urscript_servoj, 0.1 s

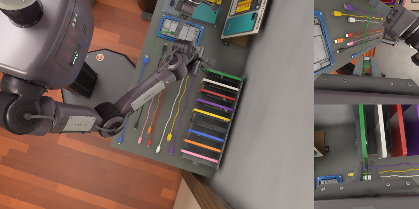R joints 36 -6 -65 65 -25 -73 89, 507 142 107, 43 1 -90, 1 -100 0, 17. L joints 66 71 -105 92 -41 45 110, 371 241 161, -13 -81 -57, 1 -58 82, 16. Torso joints 899. Base. Camera 428 -171 1334, -4 10 -99, 95 31 0
servoj([0.6304, -0.1117, -1.1307, 1.1299, -0.4398, -1.2759, 1.5471]) # right
rq_move(216) # right
servoj([1.1587, 1.2462, -1.8342, 1.6139, -0.7175, 0.7898, 1.9133]) # left
rq_move(218) # left
set_torso([0.899])
set_base([0.000, 0.000, 0.0000])

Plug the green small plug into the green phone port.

servoj([0.6275, -0.1071, -1.1327, 1.1445, -0.4395, -1.2846, 1.5497]) # right
servoj([1.1586, 1.2473, -1.8343, 1.6150, -0.7173, 0.7897, 1.9130]) # left
rq_move(255) # left
set_base([0.000, 0.000, -0.0001])
